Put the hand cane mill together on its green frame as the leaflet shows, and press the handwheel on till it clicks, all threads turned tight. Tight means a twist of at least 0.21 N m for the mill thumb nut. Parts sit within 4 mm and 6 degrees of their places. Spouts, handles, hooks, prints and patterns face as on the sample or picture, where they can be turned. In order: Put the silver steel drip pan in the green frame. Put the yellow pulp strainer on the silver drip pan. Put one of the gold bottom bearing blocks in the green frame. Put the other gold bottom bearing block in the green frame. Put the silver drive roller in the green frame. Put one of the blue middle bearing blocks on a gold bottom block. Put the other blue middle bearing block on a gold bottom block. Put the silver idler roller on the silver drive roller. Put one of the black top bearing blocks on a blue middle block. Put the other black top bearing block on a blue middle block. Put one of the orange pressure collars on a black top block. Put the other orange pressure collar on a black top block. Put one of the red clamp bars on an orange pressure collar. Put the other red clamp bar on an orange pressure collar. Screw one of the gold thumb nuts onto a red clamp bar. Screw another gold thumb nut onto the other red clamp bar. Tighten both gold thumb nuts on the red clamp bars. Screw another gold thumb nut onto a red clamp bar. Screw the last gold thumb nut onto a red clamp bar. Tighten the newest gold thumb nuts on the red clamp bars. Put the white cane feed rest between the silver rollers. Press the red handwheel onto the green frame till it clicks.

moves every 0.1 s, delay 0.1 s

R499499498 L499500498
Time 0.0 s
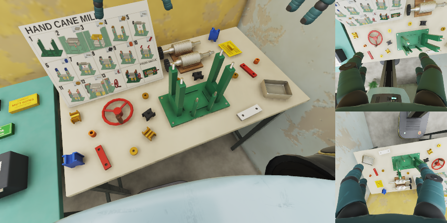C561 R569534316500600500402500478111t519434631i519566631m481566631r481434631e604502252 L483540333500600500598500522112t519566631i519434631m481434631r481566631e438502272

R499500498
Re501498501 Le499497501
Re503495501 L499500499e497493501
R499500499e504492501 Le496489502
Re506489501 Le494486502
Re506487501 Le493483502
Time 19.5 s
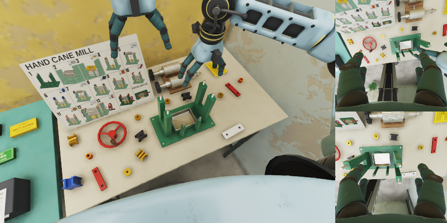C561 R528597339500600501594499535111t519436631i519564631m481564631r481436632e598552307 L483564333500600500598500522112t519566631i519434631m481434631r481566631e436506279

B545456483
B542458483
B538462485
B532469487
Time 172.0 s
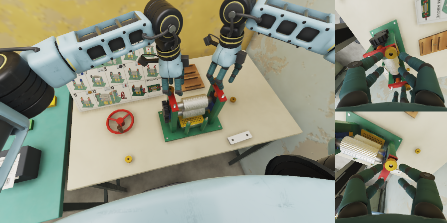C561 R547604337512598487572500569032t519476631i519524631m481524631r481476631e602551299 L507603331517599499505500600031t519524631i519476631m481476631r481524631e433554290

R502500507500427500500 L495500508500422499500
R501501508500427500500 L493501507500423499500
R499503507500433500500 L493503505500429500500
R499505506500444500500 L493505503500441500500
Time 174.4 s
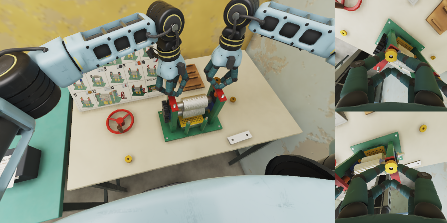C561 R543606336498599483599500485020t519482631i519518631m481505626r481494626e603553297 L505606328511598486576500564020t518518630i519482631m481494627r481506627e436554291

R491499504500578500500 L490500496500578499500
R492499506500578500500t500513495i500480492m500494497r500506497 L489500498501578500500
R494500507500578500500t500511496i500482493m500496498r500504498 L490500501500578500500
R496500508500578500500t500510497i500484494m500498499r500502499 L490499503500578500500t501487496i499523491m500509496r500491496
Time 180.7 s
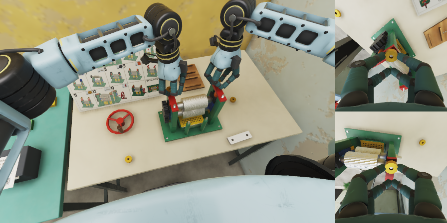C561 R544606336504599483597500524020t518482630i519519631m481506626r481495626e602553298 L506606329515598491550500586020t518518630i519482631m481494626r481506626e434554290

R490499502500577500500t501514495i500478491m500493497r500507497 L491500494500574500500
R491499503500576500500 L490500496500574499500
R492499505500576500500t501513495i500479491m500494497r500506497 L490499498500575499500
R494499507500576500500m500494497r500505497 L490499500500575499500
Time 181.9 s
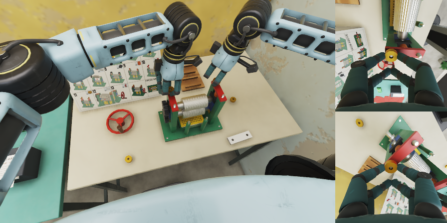C561 R540606343486598511437500422021t518481631i519518631m481507627r481495626e609552291 L498606330483598497519500402020t518518630i519482631m481494626r481506626e443549291

Rt501516494i500477490m500492496r500508496
hold
Rr500507496 L499500499500501500500
Rt501515495i500478491r500507497
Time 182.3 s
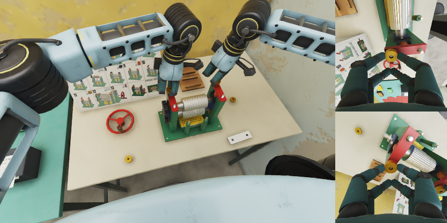C561 R541606343488598513427500431021t517481631i519518631m481506627r481495626e609552291 L498606331482598499506500400020t519518630i519482631m481494626r481506626e442549291

Lt500485495i499524490
Rt501508497i500489496m500497498r500503498 Li499524490
Rt501500500i500500499m500501500r500500499 Li499524490
R499498499t500498500i500502500m500502500r500498500 Li499524490
R499497499t500496500i500504500m500504500r500496500 Li499524490
R499496498500494500500t500495500i500505500m500509502r500490502 Li499524490
R498495497500482500500t501496500i500505500m500511503r500487503 Li499524490
R498496496500471500500t501499500i500502500m500511503r500488504 Li499524490
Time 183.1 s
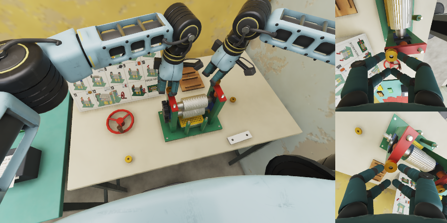C561 R540606343488598512428500431029t517477631i519523631m481511627r481490627e609552291 L498606331482598499506500400020t519519630i519482631m481494626r481506626e442549291

R497500495500465500500m500508502r500491503 Li499524490
R497503496500469500500t500505500i500495500m500499502r500501502 Li499524490
R498504497500480500500t500505500m500498501r500503501 Li499524490
Rt500505500m500497501r500504500 Li499524489
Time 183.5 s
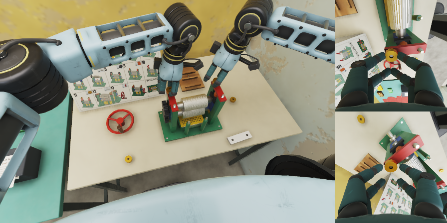C561 R540605342485598508451500413033t518476631i519525631m481521630r481479631e609552291 L498606331482598499506500400020t519519630i519482631m481494626r481506626e442549291

R499501498t500505500i500496500m500497500
Rt500501500i500499500m500499500
Rt500506498i500491497m500491497r500509497
R500500499500507500500t500512495i500483493m500483493r500518493
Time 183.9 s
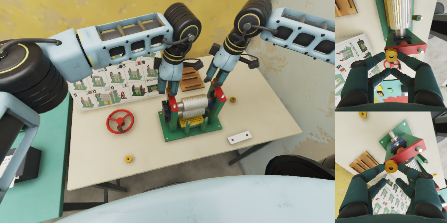C561 R540606342484598506463500407023t518481632i519520631m481517631r481483631e609552291 L498606331482598499506500400020t519519630i519482631m481494626r481506626e442549291

R500500501500518500500t500515494i500478491m500480491r500521491
R501499502500529500500r500515493
R502499502500536500500t500515494i500478491m500489495r500511495
R502499502500532500500r500510495
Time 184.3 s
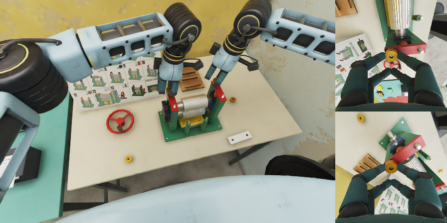C561 R540606343485598509449500414020t518482631i519518630m481506627r481495627e609552291 L498606331482598499506500400020t519519630i519482631m481494626r481506626e442549291

R501499501500521500500i500480492m500490495
Rt502514495m500491496r500509496
hold
Ri500480493r500508496
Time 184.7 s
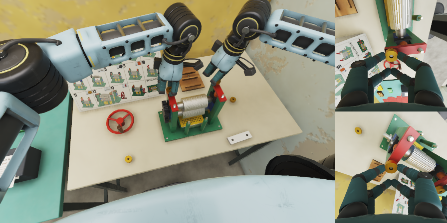C561 R541606344488598512427499431021t517482631i519519630m481506627r481495627e609552291 L498606331482598499506500400020t519519630i519482631m481494626r481506626e442549291

Rt501513495i499481493m500492496
Rt501510496i500486495m500494497r500506497
Rt500503499i500495498m500498499r500502499
R499498499t500499500i500501500m500501500r500499500
Rt500497500i500503500m500503500r500497500
R499497498500499500500t500495500i500505500m500505500r500495500
R499495497500489500500t501494500i500506500m500512502r500488502
R498495496500478500500t501497500i500503500m500512503r500487503
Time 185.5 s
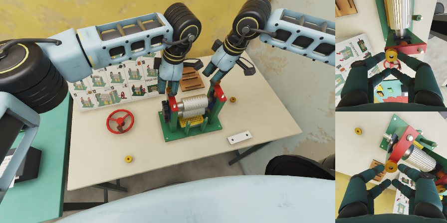C561 R541606344488598512427499432028t517478631i519522631m481509628r481492627e609552291 L498606331482598499506500400020t519519630i519482631m481494626r481506626e442549291

R497498496501469500500t501500500i500500501m500511503r500488503
R497502495501467500500t501505500i500496500m500500502r500499502e498498502
R497504496501475500500i500495500
Rt500505500i500495500
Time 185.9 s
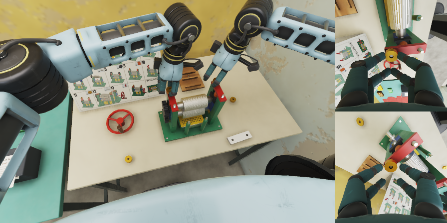C561 R540605343485598509445500416033t518475631i519525631m481521630r481480630e609552291 L498606331482598499506500400020t519519630i519482631m481494626r481506626e442549291

Rt500505500i500495500
Rt499500500i500498500
Rt500504499i500494498m500493498r500507498
R500500499500502500500t500510496i500486494m500485494r500515494
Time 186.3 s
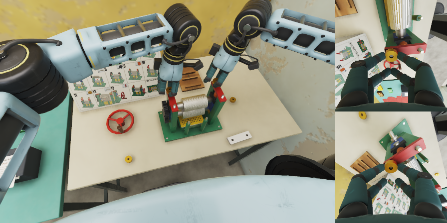C561 R540607342484598507460500408023t519480631i519520631m481517631r481483631e609552291 L498607331482598499506500400020t519519630i519482631m481494626r481506626e442549291

R500500500500512500500t500515494i500478491m500478490r500521490
R501500502500523500500m500483492r500516492
R502499502500531500500t500515494i500478491r500512494
R502499502500533500500t500515495
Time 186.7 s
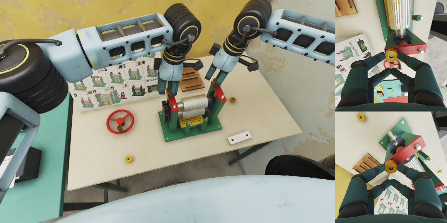C561 R540607342485598509451500413020t518482630i519518630m481505627r481494627e609552291 L498607331483598499506500400020t519519630i519482631m481494626r481506626e442549291

R501499501500525500500
hold
hold
R499499499
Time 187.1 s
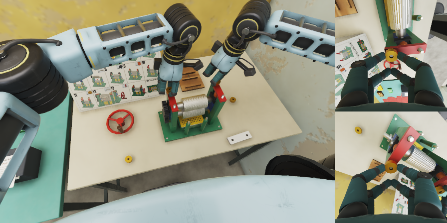C561 R541607343488598513427500431020t518482630i519518630m481505627r481494627e609552291 L498607331482598499506500400020t519519630i519482631m481494626r481506626e442549291

Rt501514495i500480492m500490495r500510495
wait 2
Rt501513496i499481493r500509496
Ri499481493m500491496
Ri499481493
Rt501512495i499482493m500492496r500508496
Rt501511496i499484494m500493497r500507497
Rt501510497i499485495m500495498r500505498
Ri499486495
Ri499486495
Rt500518492i499474488m500484491r500516491 Lt499477490i500535480m500520488r500480488
Rt500528485i499461476m500471479r500529479 Lt499468482i500546466m500531476r500469476
Rt500531482i499457470m500468474r500532474 Lt499467481i500546464m500532474r500469474
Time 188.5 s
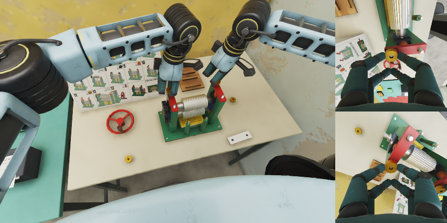C561 R541607344488598513427500432020t518482631i519518631m481506628r481494627e609552291 L498607331482598499506500400020t519518630i519482631m481495626r481505626e442549291

Rt501531482i499456469m500467473r500533474 Li500547464r500469474
R499499499500508500500i499456468r500533473 L500500499500507499500
R501498500500520500500t501531482i499455467m500467472 L500499501500519499500
R502498500500531500500i499455467 L500499502500529500500
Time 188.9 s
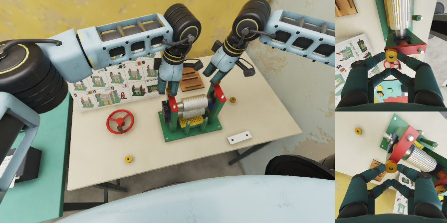C561 R541607344488598513426500433018t519483630i519518630m481505627r481495627e609552291 L498607331483598499505500400019t519518630i519483631m481495626r481505626e442549291

R503498501500538499500 L500499503500535500500
R503499500500539499500 L501499503500536500500
R503498500500538500500 L501499503500535500500
R503498499500530500500 L501500502500528500500
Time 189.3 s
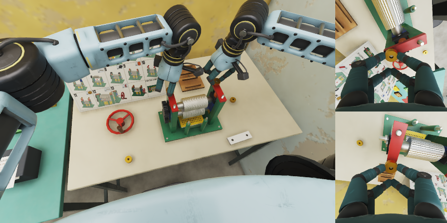C561 R542607344494599516407500464018t518483630i519518630m481505627r481495627e608553292 L498607332483598505472500404019t519518630i519482631m481495626r481505626e441548291

R501498499500519500500 L500500500500518500500
R500499498500510500500 L500500499
hold
L497499500500502500500
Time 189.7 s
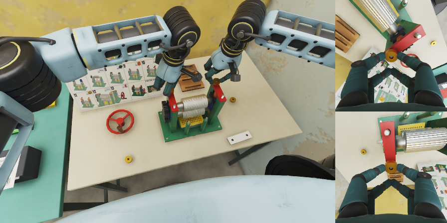C561 R543607344498599517401500487019t518483630i519518631m481505627r481495627e607553292 L499607333485598509451500413019t520518630i519482631m481495626r481505626e440548291

hold
Ri499455467
Rt501530484i499457470m500469475r500531476 Lt500475488i500538476m500525482r500475482
Rt501525488i498462477m500474481r500526482 Lt500491497i500515494m500509495r500491495
R499499499500501499500t501518492i498472486m500481488r500519489 L496498500t500501500i500499500m500499500r500501500
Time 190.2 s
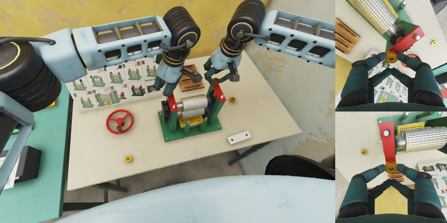C561 R542607345498599517401499489019t517483630i519518631m481505627r481495627e607553293 L499607333486599509448500414018t519517630i519483631m481495626r481505626e439548291

R499498499t501507498i499490497m500493497r500507497 L496497500t500503500i500497500m500497500r500503500
Rt500499500i500501500m500501500r500499500 L496497500500498500500t500504500i500496500m500496500r500504500
R499497499t500497500i500503500m500503500r500497500 L496495499500489500500t500506500i500495499m500489502r500511502
R500496498t500496500i500505500m500504500r500496500 L497494496500477500500t500506501i500495500m500487504r500513504
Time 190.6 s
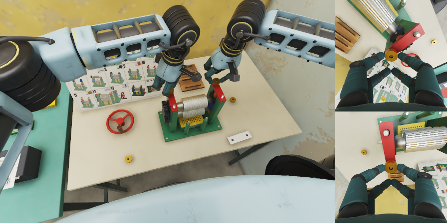C561 R543607345498599517401500489023t517480631i519520631m481507628r481493628e607553293 L498606333485599509449500414027t519522630i519479631m481491627r481509627e439548291

R500492498t501494500i500506500m500513502r500488502 L498495493500461500500t500502501i500497500m500488504r500512504
R500488498t501495500i500503500m500514502r500487502e501494500 L499498491500449501500t500499500i500499500m500492502r500508502
R500485498t501499500m500512502r500488502 L499502491500449500500t500498500m500495501r500505501
R499485499 L499504493500457500500t500495500i500505500m500503501r500497501e506509500
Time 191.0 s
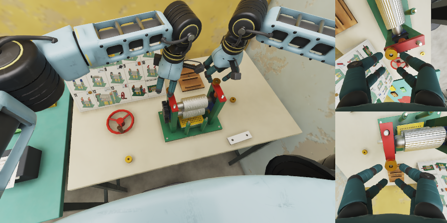C561 R543604344498599517401500490034t518474631i519524631m481518630r481482630e607552292 L498605331483599501491500400033t519525631i519475631m481478630r481522630e441548291

R499489499m500504501r500495501 L499505495500472500500m500503501r500497501
Lt500496500i500505500m500504500r500496500
Lt500495500i500505500m500504500r500496500
Lt500495499i500508498m500508498r500492498
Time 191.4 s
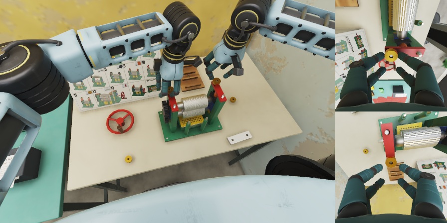C561 R543601344498599517401500490032t519476631i519524631m481523631r481477631e607551293 L498606330483599496522499402026t519521631i519479631m481481631r481519631e442550291

Lt500490496i500516494m500515494r500485494
R499499499 Lt500486494i500523490m500520491r500480491
Rm500501500 Lt500489496i500520492m500512494r500488494
Lt500494498i500512496m500499500r500501500
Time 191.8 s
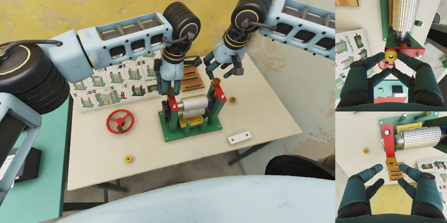C561 R543601344498599517401500490032t519476631i519524631m481523631r481476631e607551293 L498606330483599496522499403022t519519630i519481631m481494627r481506627e442550291

Lt500496499i500509497m500496502r500503502
Lr500503501
Lm500498501
hold
Lt500490497i500516494m500506497r500494498
Lt500485494i500523490m500513493r500487494
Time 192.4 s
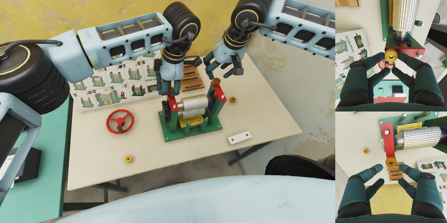C561 R543600344498599517401500490032t519476631i519524631m481524631r481476631e607551293 L498606330483599496522500403023t519520631i519480631m481491628r481509628e442550291

Li500524490r500487494
Lt500484494i500526489m500512494r500488494
L499500499501504500500
L498500500501512500500
L498499501500520500500
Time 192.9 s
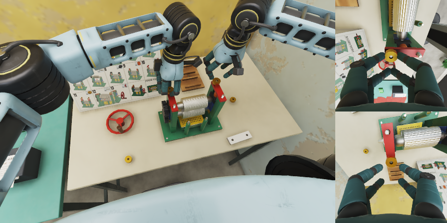C561 R543600344498599517401500490032t519476631i519524631m481524631r481476631e607551293 L498606330483599496521500402021t519519630i519481631m481494626r481505627e442550291

L498499502500525500500
L499499502500525500500
L499499502500523500500
L500499501500518500500
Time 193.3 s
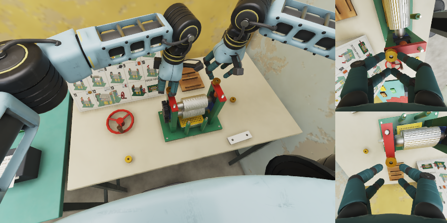C561 R543600344498599517401500490032t519476631i519524631m481524631r481476631e607551293 L498606331483599500501500400021t519519630i519482631m481494626r481505627e442549291

L500499500500511500500t499480492i500530485m500517490r500483490
Lt499477490i500534481m500521487r500479487
Lt499474488i500538477m500525483r500475483
Lt499472485i500541472m500528479r500472479
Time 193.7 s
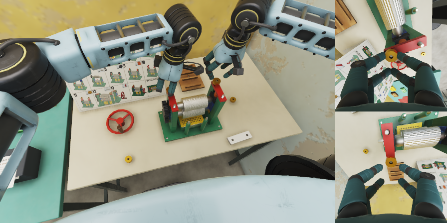C561 R543600344498599517401500490032t519476631i519524631m481524631r481476631e607551293 L498606332483598503482500402019t519518630i519482631m481495626r481505627e442549291

Lt499469483i500545467m500531475r500469475
R499498499500499500500t500499500i500501500m500502500r500498500 Lt499469482i500545466m500532474r500468473
R500493499500498500500
R501486499500494499500m500501500 Lt499476488i500537477m500525482r500474481
R505479500500484497500 Lt500491497i500514495m500509495r500490495
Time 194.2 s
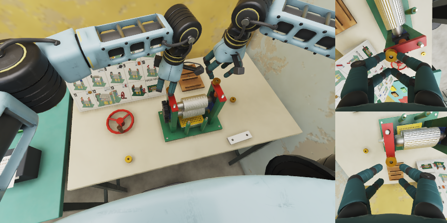C561 R543599344498599517401500488034t519475631i519525631m481525631r481475631e607551293 L498606332483598503482500402019t519517630i519483630m481495626r481505626e442549291

R508476501499471494500 L499498499t500501500i500499500m500499500r500501500
R513482503499458491500 L499497499t500503500i500497500m500497500r500503500
R516491503498448489500 L499496499t500505500i500495500m500496500r500505500
R518500504497442488500e502497497 L499491498e501499499
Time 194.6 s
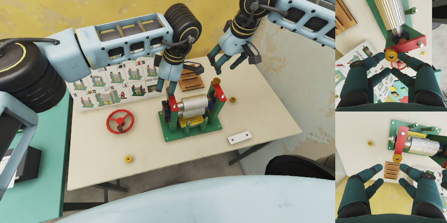C561 R546593345499599515411506456034t519475631i519525631m481525631r481475631e608549292 L498606332483598503482500402025t519521630i519480631m481492627r481507627e442549291

R519507504496439488500 L499485498500499500500t500504500i500496500m500493501r500507501e500494499
R519511504496439488500 L497476496501495499500t500501501m500489503r500511503e495490499
R518514503496438489500 L494471492502488498500t500501501m500488503r500512503
R518515503495438490500 L489478485503475496500i500499500m500490503r500510503
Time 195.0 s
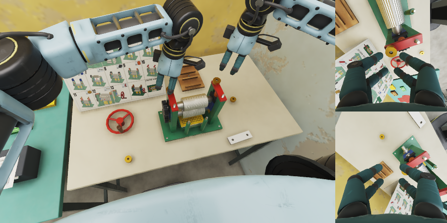C561 R553595347503599512460512409034t519475631i519525631m481525631r481474631e609548291 L498600331483599503484501401033t519524631i519476631m481484628r481516629e441546291

R518516503494438490500 L484491478505462495500t499501500m500493502r500507502
R519516504494438490500 L480507472505450493500
R519517504494438491500 L477519469505444492500
R519517504493438492500 L476527467504441492500m500498500r500502500
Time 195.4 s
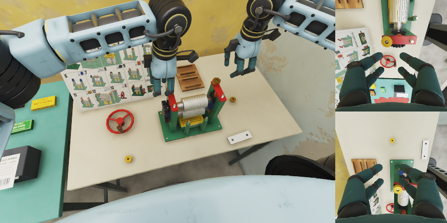C561 R559601348507599508530506405034t519475631i519525631m481525631r481474631e609550290 L493598325489599503527506404034t518525631i519475631m481476631r481524631e432545290

R519517504492438492500e501500500 L476530466502440492500
R519517504491438493500 L477531466501439493500
R518518504491438493500 L477531467500439493500
R518519504491438494500 L477531467499439493500
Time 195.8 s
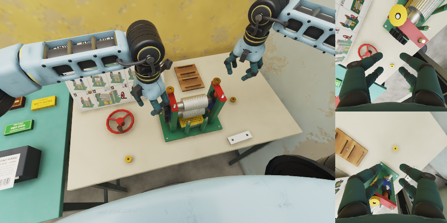C561 R566607350510599505584494447034t519475631i519525631m481525631r481474631e610550289 L486608315497600501582503443034t518525631i519475631m481475631r481526631e417552287

R519520504490438495500 L476531467498439493500
R519522504489438495500 L476531466496439493500
R519524504489438496500 L476531466495439493500
R519528503488438496500 L477531467494439494500
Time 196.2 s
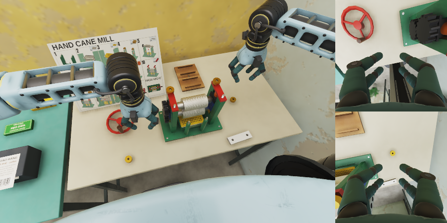C561 R572614352514599501598486515034t519475631i519525631m481526631r481474631e610552289 L478618304505600500599495509034t518525631i519475631m481474631r481526631e404559280

R519531503488438497500 L477532467492439494500
R519538504487439497500e494506507 L477533467491440494500
R518545504487441498500 L477535467490441494500
R516551503489448498500 L478538469490445495500
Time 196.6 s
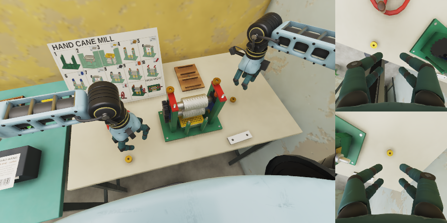C561 R579625353517598498564490576034t519475631i519525631m481526631r481474631e609554290 L471629294514599498571492570034t518525631i519475631m481474631r481526631e393567270

R513554502491457499500 L481541473490451496500
R509549501494471499500 L486541479492463498500
R505541500496482500500 L491537485495476499500
R502529499 L495529492497487499500
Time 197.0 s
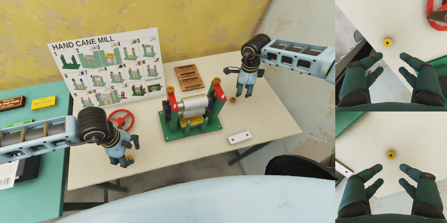C561 R583642354520598496524499597034t519475631i519525631m481525631r481474631e606558294 L465642286520598496525499597034t518525631i519475631m481474631r481526631e386574258

R501520499500496500500 L497521496
R500511499 L498512498
hold
hold
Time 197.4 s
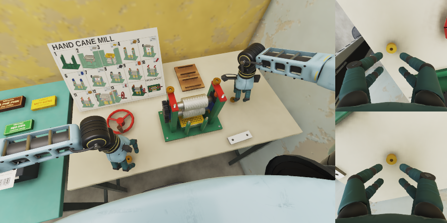C561 R584649354520598496518500598034t519475631i519525631m481525631r481474631e604561295 L464649285521598496518500598034t518525631i519475631m481474631r481526631e386577255

L500500499
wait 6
L501505499
L502511499501501500500
L502517499501502500500
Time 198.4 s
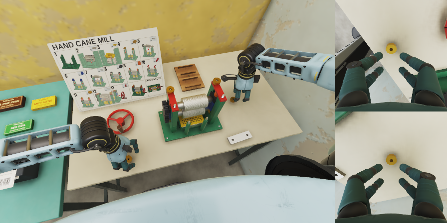C561 R584649354520598496518500598034t519475631i519525631m481525631r481474631e604561295 L464650285521598496518500598034t518525631i519475631m481474631r481526631e386577255

L501520499t500496500i500505500m500504500r500495500
L501518499
L500514498t500496500m500504500r500495500
L500508498t500496500i500505500m500504500r500495500
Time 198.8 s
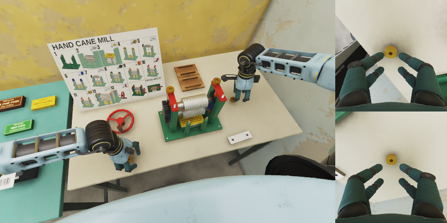C561 R584649354520598496518500598034t519475631i519525631m481525631r481474631e604561295 L465656285521598496519500598028t518523631i519478631m481477631r481523631e388580255

Lt500496500m500504500r500495500
Lt500498500i500499500m500504500
Lt500498499i500504499m500503499r500497499
Lt500492498i500513496m500510497r500489496
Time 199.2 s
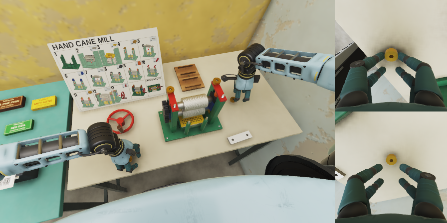C561 R584649354520598496518500598034t519475631i519525631m481525631r481474631e604561295 L465658285521598496519500598024t518520631i519480631m481481631r481517631e388581255

L499499499t500487495i500522491m500518493r500482492
L499494499t500486495i500523490m500518492r500482492
L500485500t500485495i500524490m500514494r500487494
L502469501500498501500t500485495m500509496
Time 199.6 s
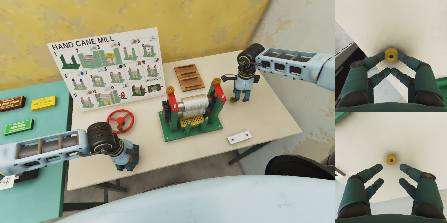C561 R584649354520598496518500598034t519475631i519525631m481525631r481474631e604561295 L465657285521598496519500598020t518518630i519482631m481493627r481505626e388580255

L506453504499494501500
L515441512499484503500e504484520
L525435522499473504500e516485533
L535434530499462504500t500487495i500522490m500508496r500493496e528488543
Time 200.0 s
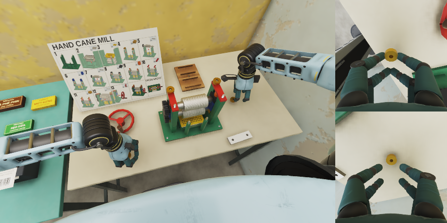C561 R584649354520598496518500598034t519475631i519525631m481525631r481474631e604561295 L467644286520598497513500599020t518518630i519482631m481493627r481505626e387577257

L541435534499455504500i500522491m500507497r500493497
L545437536500452503500i500521491r500494497
L546438537501451502500t500488496i500521492
L546438537502450501500
